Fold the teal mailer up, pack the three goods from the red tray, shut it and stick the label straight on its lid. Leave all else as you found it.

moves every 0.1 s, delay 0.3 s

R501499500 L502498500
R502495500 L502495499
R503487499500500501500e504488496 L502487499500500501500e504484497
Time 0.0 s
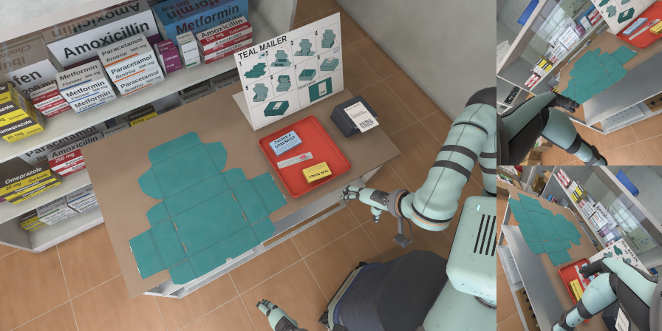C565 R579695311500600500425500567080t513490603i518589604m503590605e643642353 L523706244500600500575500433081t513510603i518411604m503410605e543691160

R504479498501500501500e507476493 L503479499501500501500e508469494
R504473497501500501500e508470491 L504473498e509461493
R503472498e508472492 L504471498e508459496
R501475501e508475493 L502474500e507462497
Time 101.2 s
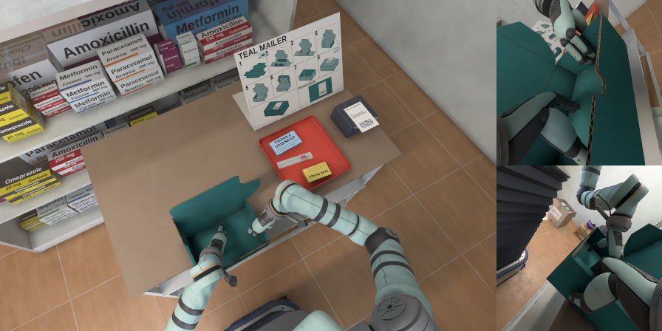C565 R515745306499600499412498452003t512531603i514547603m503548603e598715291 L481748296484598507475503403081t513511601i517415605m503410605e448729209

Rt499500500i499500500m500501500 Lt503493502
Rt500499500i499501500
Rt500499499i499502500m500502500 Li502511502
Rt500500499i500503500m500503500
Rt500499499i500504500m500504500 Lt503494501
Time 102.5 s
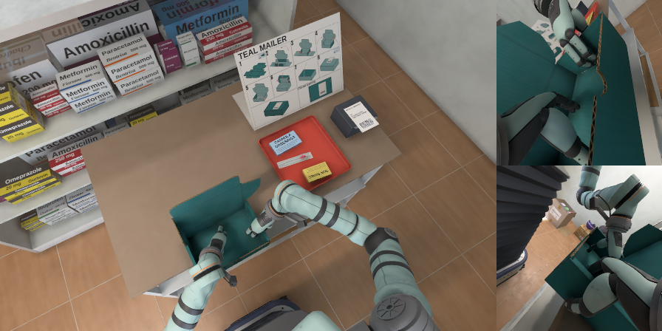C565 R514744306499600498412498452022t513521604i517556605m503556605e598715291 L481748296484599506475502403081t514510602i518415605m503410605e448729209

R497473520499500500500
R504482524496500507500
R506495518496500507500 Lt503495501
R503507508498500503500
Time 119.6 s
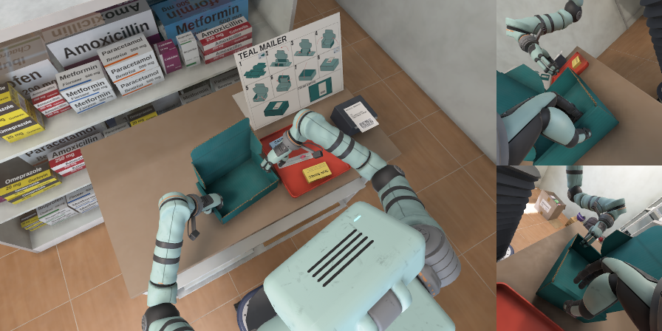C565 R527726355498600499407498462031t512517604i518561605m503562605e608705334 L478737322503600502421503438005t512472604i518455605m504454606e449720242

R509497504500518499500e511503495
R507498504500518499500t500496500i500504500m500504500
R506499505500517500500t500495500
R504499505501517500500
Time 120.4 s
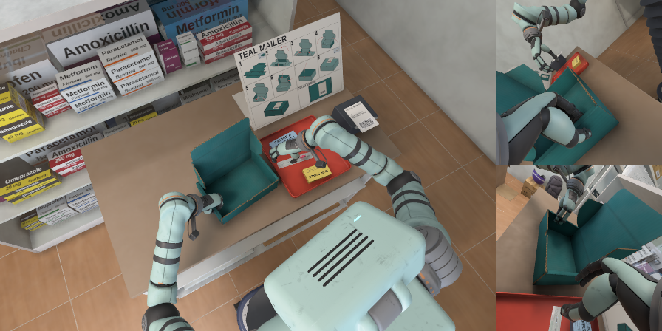C565 R534724360500600500401500516044t513511604i518568605m503568605e618706330 L478737322503600502421503438005t512472604i518455605m504454605e449720242

R499500505500518500500t500495500i500504500m500504500e494506497
R499500505501518500500t500497500e494504498
R499500506501517500500t500495500i500505500m500505500e493504499
R498501507500517500500t500497500i500503500m500503500
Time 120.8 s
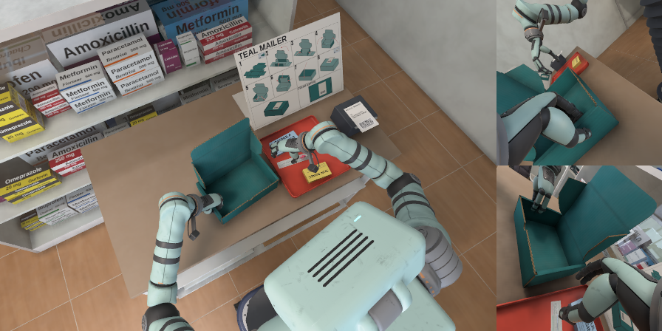C565 R534725363500600500409500542052t513507604i518572605m503572605e619708329 L478737322503600502421503438005t512472604i518455605m504454605e449720242

R498501508500517500500t500495500i500505500m500505500
R498501510500517500500i500503500m500503500
R498503512500518500500t500494500i500506500m500506500
R501506517501517500500
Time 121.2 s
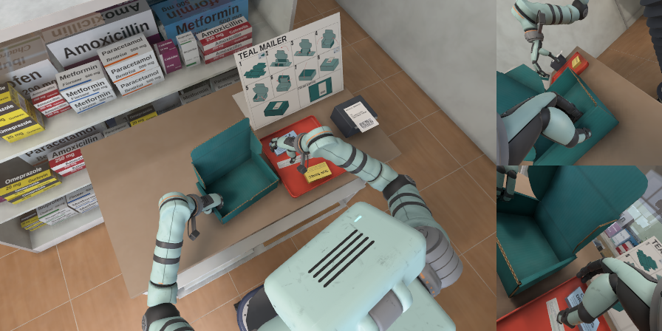C565 R533726366500600500424500565061t513503604i518576605m503576605e616710329 L478737322503600502421503438005t512472604i518455605m504454605e449720242

R506510526501513500500
R512515532500509500500
R519520534
R521518529501501500500
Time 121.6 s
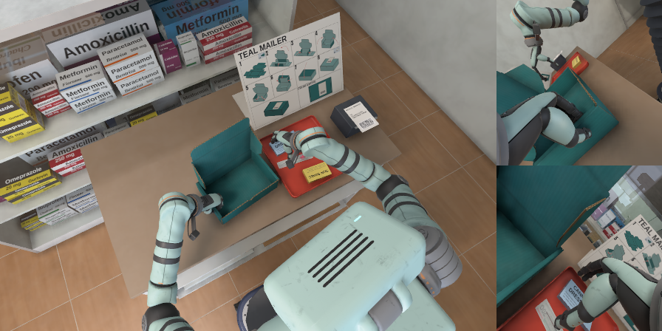C565 R533728373500600500443500582073t513497604i518583605m503582606e612711329 L478737322503600502421503438005t512472604i518455605m504454606e449720242

R513509515 Lt502483494i500508497m500507496
hold
hold
hold
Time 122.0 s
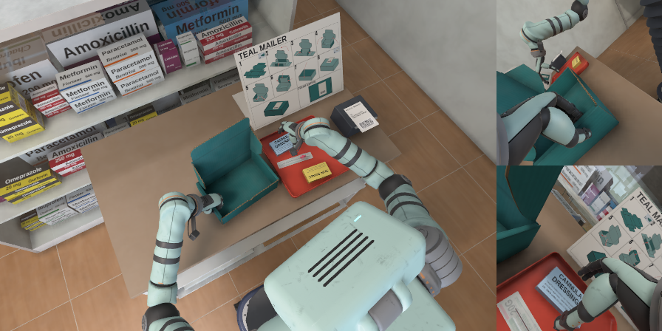C565 R540736387500600499448500586074t513496604i518583605m503583605e614710329 L478737322503600502421503438005t512472604i518455605m504454605e449720242

hold
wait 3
R499509502
R497519505
R498518503
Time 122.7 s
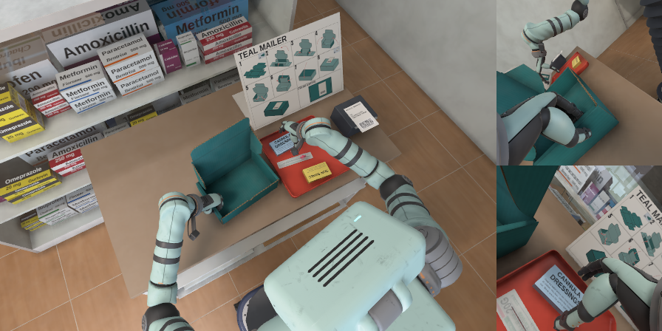C565 R541737387500600500448500585074t513496604i518583605m503583605e614710329 L478737322503600502421503438005t513471604i519455605m503454605e449720242

R499512500
R500505499
R501500499
R502499496
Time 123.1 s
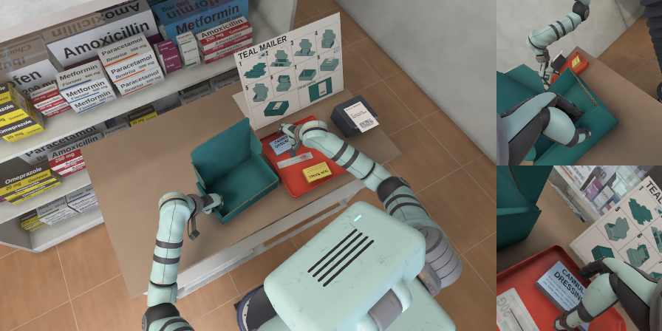C565 R540744389500600500448500585074t513496604i518583605m503583605e613712328 L478737322503600502421503438005t513471604i519455605m503454605e449720242

R503499494
R503503495
R501506497
R500503499
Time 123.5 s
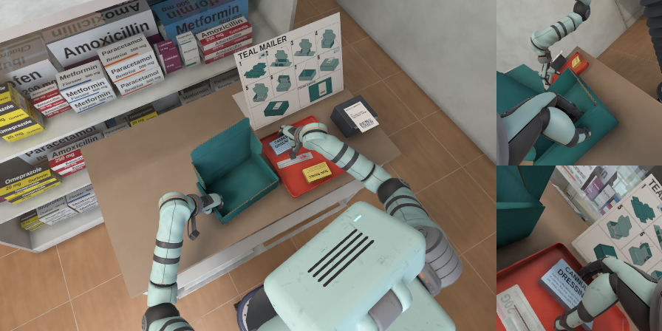C565 R540745388500600500448500585074t513496604i518583605m503583605e613713327 L478737322503600502421503438005t513471604i519455605m503454605e449720242

hold
hold
Rt500504500i500498500m500498500
Rt500506500i500496500m500495500
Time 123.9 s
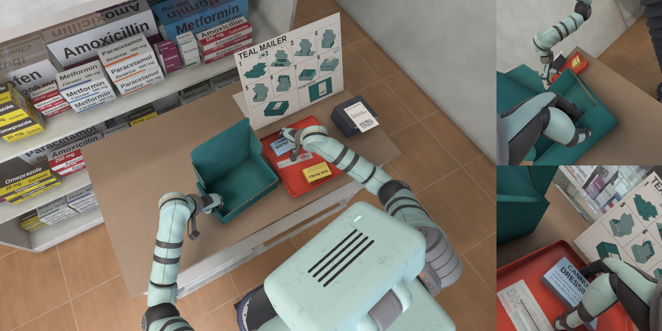C565 R541747387500600500448500585074t513496604i518583605m503583605e614713326 L478737322503600502421503438005t513471604i519455605m503454605e449720242

Rt500506500i500496500
Rt500506500i500496500m500495500
Rt500506500i500496500m500495500
Rt500506500i500496500m500495500
Rt500505500i500496500m500495500
Rt500505500i500496500m500495500
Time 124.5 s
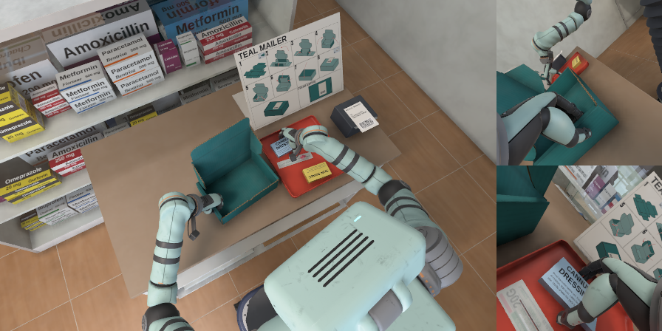C565 R541747387500600500448500585063t513502604i518579606m503578605e614713326 L478737322503600502421503438005t513471604i519455605m503454605e449720242

Rt500499500i500496500m500500499
Rt500504500i500499500m500499499
Rt500509500i500497500m500498500 Lt503483494
Rt500511500
Ri500495500m500497500
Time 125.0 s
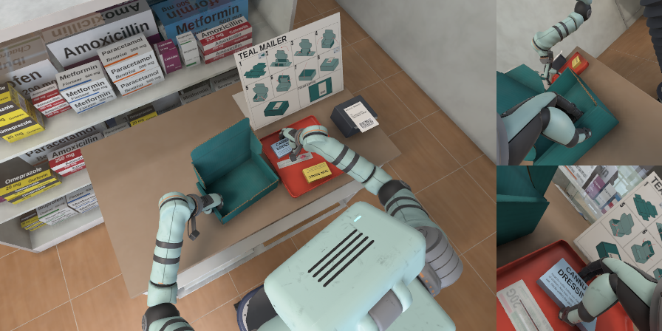C565 R541747387500600500448500585055t513506604i518574605m503574605e614713326 L478737322503600502421503438005t513471604i519455605m503454605e449720242

Rm500496499
hold
hold
R499479498
R496461494
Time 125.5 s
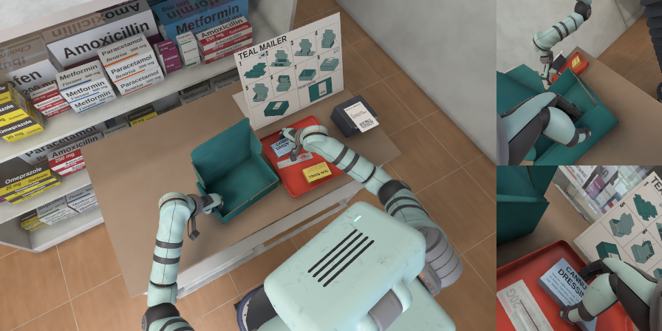C565 R541747387500600500448500585053t513508605i518574605m503574605e614713326 L478737322503600502421503438005t513471604i519455605m503454605e449720242

R487460481
R480466469500499500500
R488473459500497500500
R502479454500497500500
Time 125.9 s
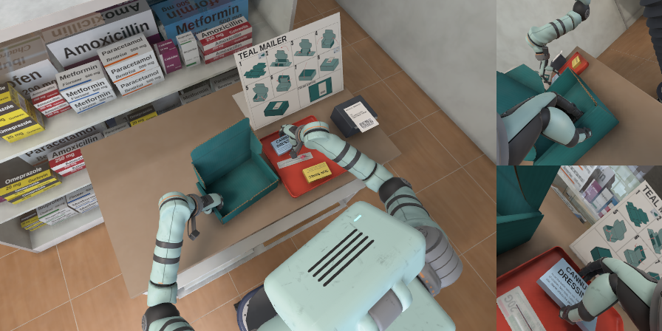C565 R540739386500600500448500585053t513508605i518574605m503574605e614711328 L478737322503600502421503438005t513471604i519455605m503454605e449720242

R511484452499497499500
R509489452499497499500
R489494457499498500500
R467498464499498500500
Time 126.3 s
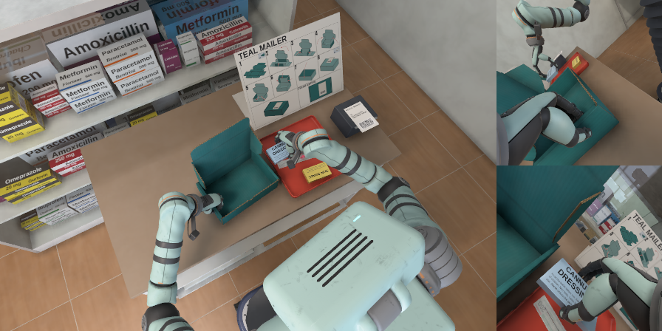C565 R536727370500600501446499584053t513508605i518574605m503574605e614712327 L478737322503600502421503438005t513471604i519455605m503454605e449720242

R457499467
R455499468
R454500473
R454503480500499500500
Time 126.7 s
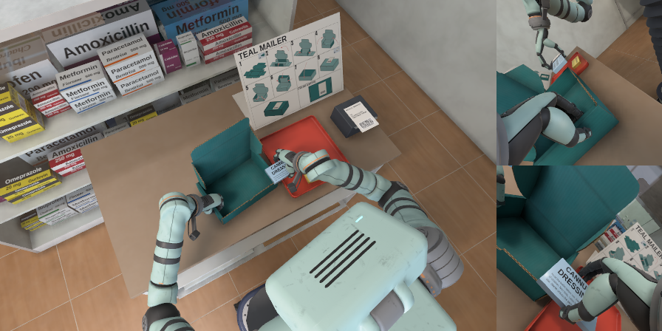C565 R534724353500600500443499582053t513508605i518574605m503574605e610715325 L478737322503600502421503438005t513471604i519455605m503454605e449720242

R455510494
R458519507
R470533512 Lt502483494i498509496
R484542511
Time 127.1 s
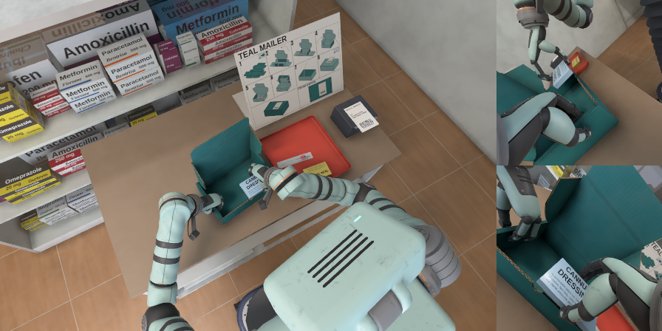C565 R511725340501600500442500582053t513508605i518574605m503574605e589717325 L478737322503600502421503438005t513471604i519454605m503454605e449720242

R494537506
R500527502t501506499i500496500m500497500
R502514500t500502500i500499500m500499500
Rt500499500i500501500m500501500
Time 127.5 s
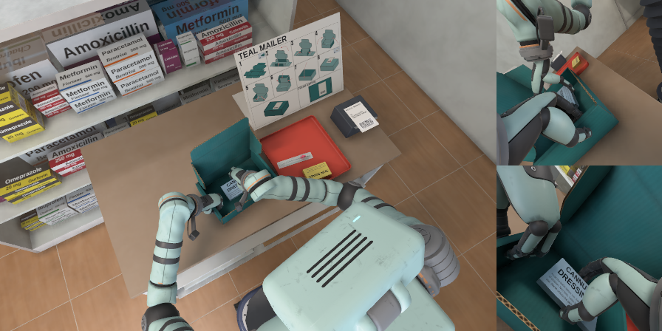C565 R496739344501600500442501581053t513508605i518574605m503574605e582715325 L478737322503600502421503438005t513471604i518454605m503454605e449720242

R501499500t500499500i500502500m500502500
Rt500499500i500502500m500502500
Rt500498500i500503500m500503500
Rt500493500i500505500m500505500
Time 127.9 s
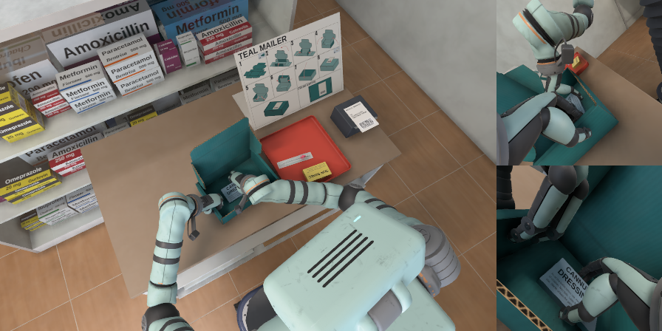C565 R496747344501600500442500581055t513507604i518575605m503574605e583717323 L478737322503600502421503438005t513471604i517454605m503454605e449720242

Rt500492500
Rt500494500
hold
hold
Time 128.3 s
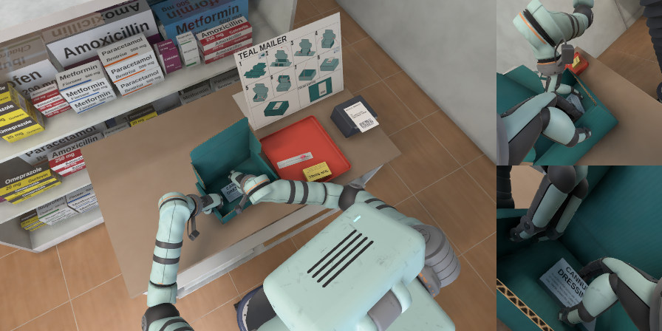C565 R496747344500600500442500581061t513504605i518578605m503578605e583717323 L478737322503600502421503438005t513471604i517454605m503454605e449720242

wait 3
R501499500
hold
Lt501483494i500508497m501506497
hold
hold
R503478498t500501500i500499500m500499500
R508458497e498493507
R516455496e503493508
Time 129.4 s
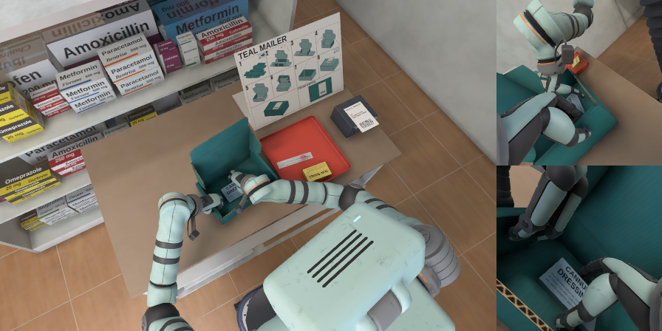C565 R496747344500600500442500581070t513498605i518581605m503581605e584717324 L478737322503600502421503438005t513471604i518454605m504454605e449720242

R525461496500499500500
R536472496500500500500
R544482497
R545490506499503499500
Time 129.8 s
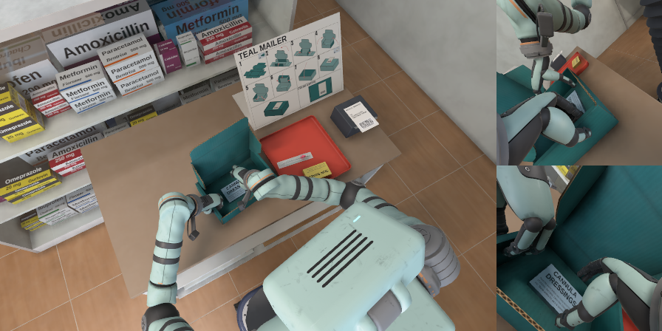C565 R500734344500600500442500581068t513499605i518580605m503580605e584715325 L478737322503600502421503438005t513471604i518454605m504454605e449720242

R543496516499504499500
R542498524500505499500
R541499527500506499500
R541499524500507500500
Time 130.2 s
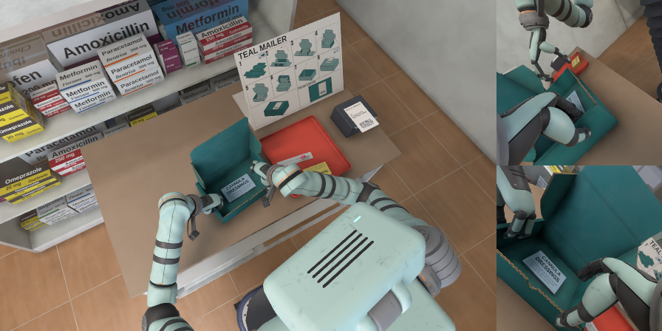C565 R517725344499600500443500582068t513499605i518580605m503580605e596717325 L478737322503600502421503438005t513471604i518454605m504454605e449720242

R542499517500508500500
R543500502500507499500
R543502489501507499500
R543506489500507500500
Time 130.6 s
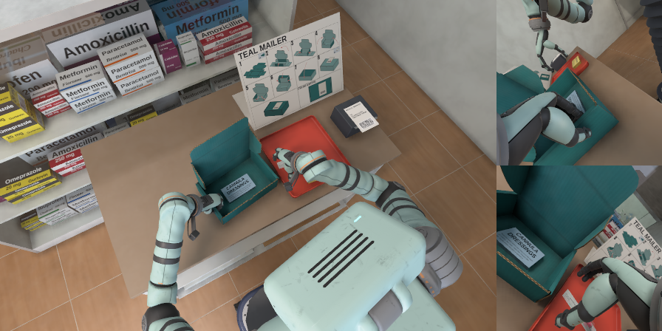C565 R533725354500600500449500586068t513499605i518580605m503580605e613715325 L478737322503600502421503438005t513471604i518454605m504454605e449720242

R540511496500506499500
R528521509500504499500
R514529520
R505520515500501500500
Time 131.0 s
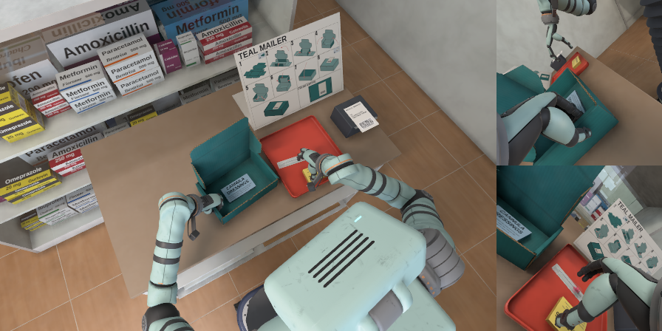C565 R554726353499600500460500592068t513499605i518580605m503580605e631713317 L478737322503600502421503438005t513471604i518454605m504454605e449720242

hold
R500499499
hold
R500500499
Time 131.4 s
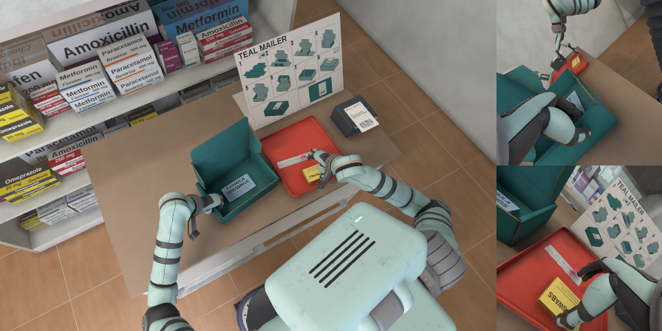C565 R563736359500600499463500593068t513499605i518580605m503580605e638713310 L478737322503600502421503438005t513471604i518454605m504454605e449720242

R500512499
R500523499
R500522499
R500516499
